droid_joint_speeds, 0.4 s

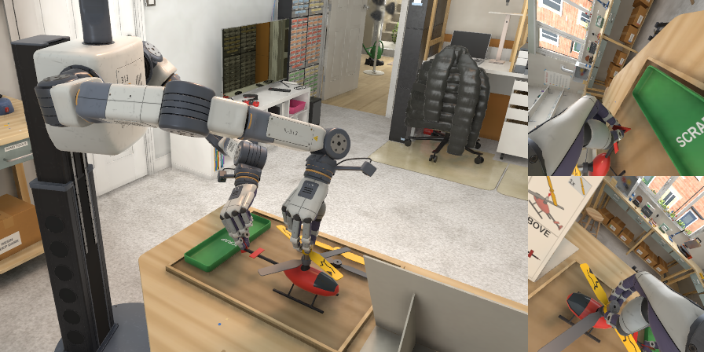R joints 98 21 -121 58 91 -102 145, 637 -293 961, 0 0 -100, -39 -92 0, 15, tips 18 29 124, 24 61 125, 6 59 125, -10 43 56, -22 42 51. L joints 48 1 -64 83 64 -56 -64, 482 -217 893, 39 -32 -86, 47 88 -11, 0, tips 15 -42 124, 16 -54 126, 6 -45 63, -10 -42 56, -22 -42 51. Torso joints 718. Base. Camera 669 -1157 1521, -14 90 -42, 99 16 3

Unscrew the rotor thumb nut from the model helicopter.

[0.16, 0.21, -0.10, 0.59, -0.34, 0.35, -0.42, 0.99, -0.003, -0.003, 0.003, 0.001, 0.004, 0.001, 0.000, 0.002, 0.001, 0.000, 0.000, 0.000, 0.000, 0.000, 0.000, 0.00, 0.00, 0.00, 0.00, 0.00, 0.00, 0.00, 1.00, 0.000, 0.000, 0.000, 0.000, 0.000, 0.000, 0.000, 0.000, 0.000, 0.000, 0.000, 0.000, 0.000, 0.000, 0.000, 0.000, 0.000, 0.000, 0.000]
